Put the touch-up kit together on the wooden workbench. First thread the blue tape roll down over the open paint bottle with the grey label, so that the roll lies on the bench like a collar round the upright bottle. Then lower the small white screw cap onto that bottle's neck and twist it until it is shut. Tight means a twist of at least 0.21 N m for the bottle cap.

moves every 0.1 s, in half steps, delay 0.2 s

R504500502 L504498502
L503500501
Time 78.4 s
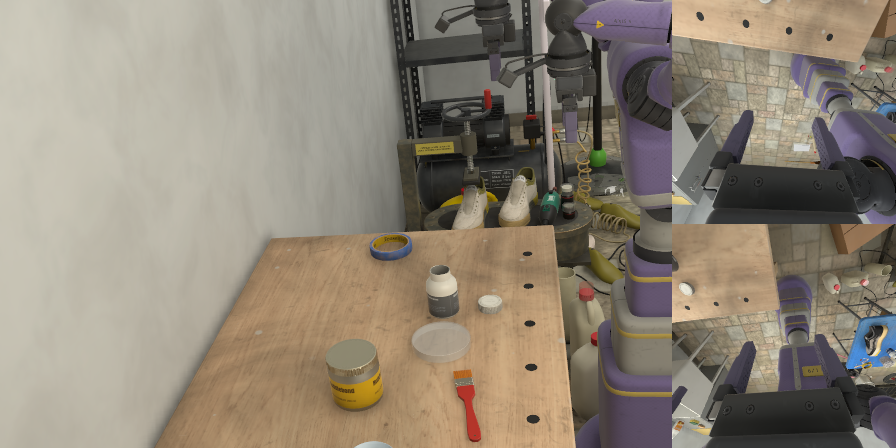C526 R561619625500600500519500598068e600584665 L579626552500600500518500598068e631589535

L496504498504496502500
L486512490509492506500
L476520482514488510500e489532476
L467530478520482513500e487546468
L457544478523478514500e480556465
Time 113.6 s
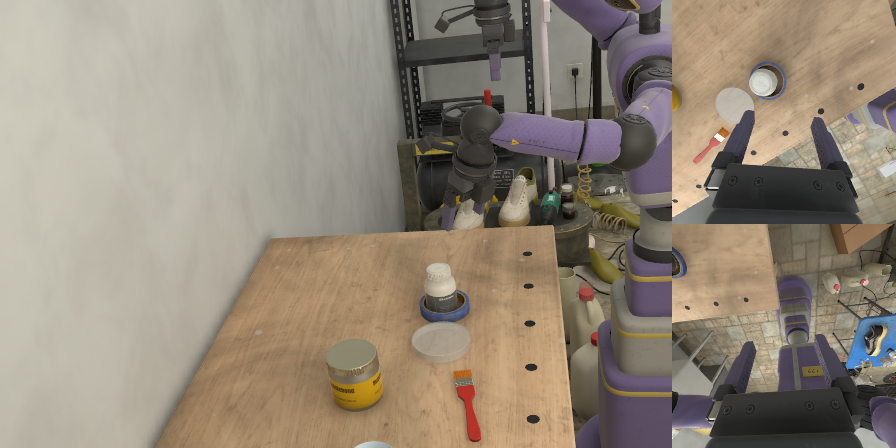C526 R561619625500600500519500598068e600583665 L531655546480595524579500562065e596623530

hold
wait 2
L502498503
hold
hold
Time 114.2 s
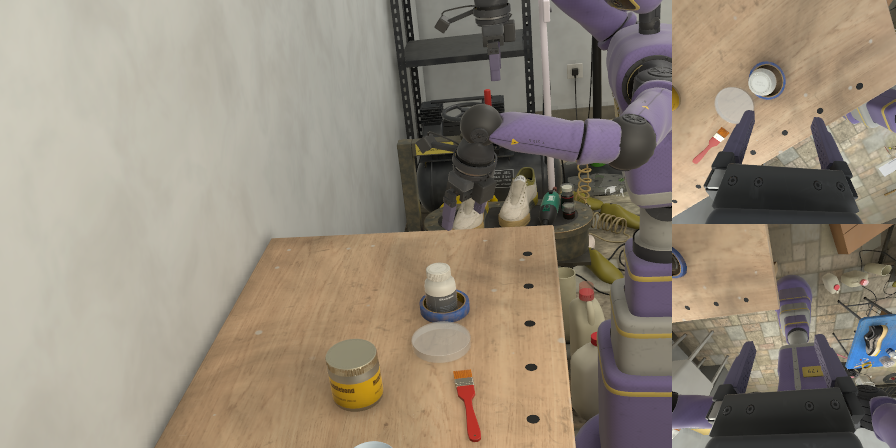C526 R561619625500600500519500598068e600583665 L531655546481595525579500562065e596623530

hold
hold
hold
hold
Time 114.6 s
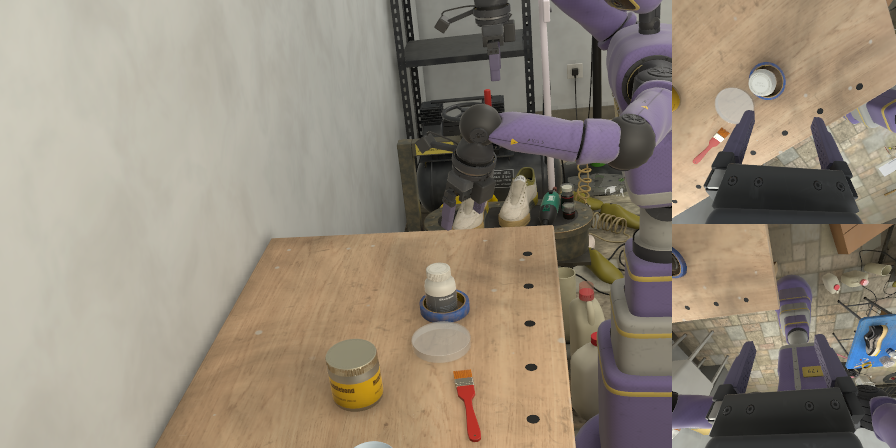C526 R561619625500600500519500598068e600583665 L531655546481595525579500562065e596623530

hold
hold
hold
hold
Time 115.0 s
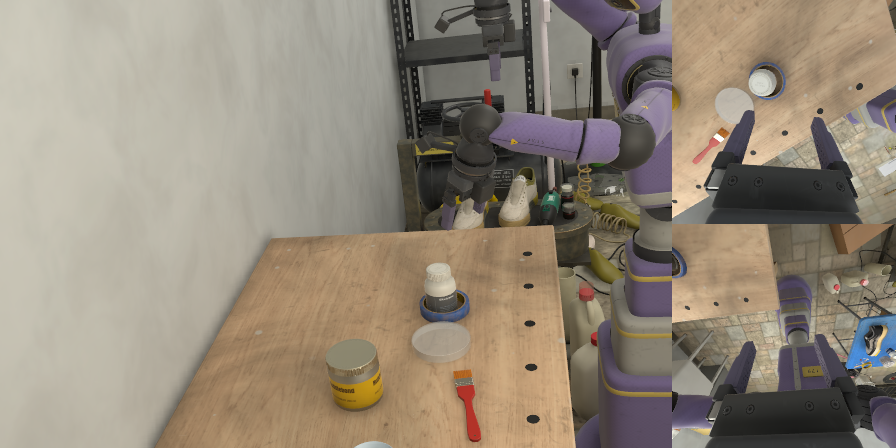C526 R561619625500600500519500598068e600583665 L531655546481595525579500562065e596623530

done
